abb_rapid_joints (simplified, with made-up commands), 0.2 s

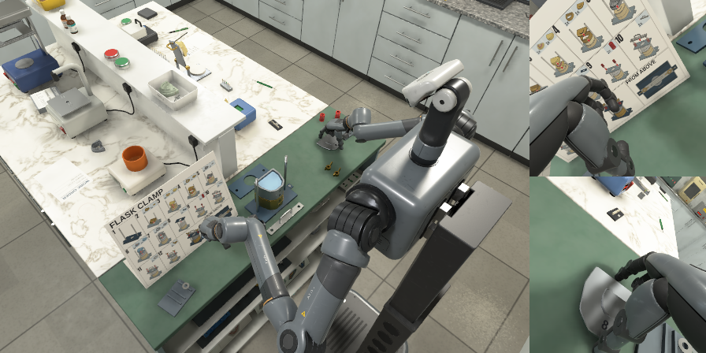R joints 8 59 -42 91 24 -32 46, 545 -369 913, 1 0 -100, 100 3 1, 63, tips 16 -8 123, 28 100 125, 6 44 75, -13 40 67. L joints -21 51 -8 127 24 -57 33, 450 348 1035, 1 0 -100, -100 -2 -1, 27, tips 17 -17 108, 27 -76 109, 6 -44 75, -13 -40 67. Torso joints 867. Base. Camera -144 700 2180, 46 -44 -78, -69 -72 0
T_ROB_R: MoveAbsJ [8.2,58.6,-41.8,91.3,24.3,-31.7,45.9], v10, fine, tool0;
T_ROB_R: g_MoveTo 63.0;
T_ROB_R: Set_thumb [16.1,-7.8,123.4];
T_ROB_R: Set_index [28.4,99.5,124.6];
T_ROB_R: Set_middle [5.6,43.7,74.7];
T_ROB_R: Set_ring [-13.1,40.1,66.5];
T_ROB_L: MoveAbsJ [-20.9,51.2,-8.0,126.7,24.1,-56.8,33.2], v10, fine, tool0;
T_ROB_L: g_MoveTo 26.6;
T_ROB_L: Set_thumb [17.4,-16.7,107.7];
T_ROB_L: Set_index [26.6,-75.7,108.6];
T_ROB_L: Set_middle [5.6,-43.9,74.7];
T_ROB_L: Set_ring [-13.1,-40.2,66.7];
Set_torso [867.5];
Set_base [0.0,0.0,0.0];

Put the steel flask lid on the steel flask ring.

T_ROB_R: MoveAbsJ [8.0,58.2,-41.8,90.8,23.9,-31.3,46.0], v20, fine, tool0;
T_ROB_R: g_MoveTo 54.2;
T_ROB_R: Set_thumb [17.1,0.2,123.4];
T_ROB_R: Set_index [28.4,92.5,124.6];
T_ROB_R: Set_middle [5.6,43.9,75.5];
T_ROB_R: Set_ring [-13.0,40.1,66.4];
T_ROB_L: MoveAbsJ [-20.7,51.2,-8.1,126.7,24.2,-57.0,33.2], v10, fine, tool0;
T_ROB_L: g_MoveTo 26.9;
T_ROB_L: Set_thumb [17.5,-16.4,107.8];
T_ROB_L: Set_index [26.6,-75.8,108.5];
T_ROB_L: Set_middle [5.6,-44.7,74.9];
T_ROB_L: Set_ring [-13.1,-40.2,67.1];
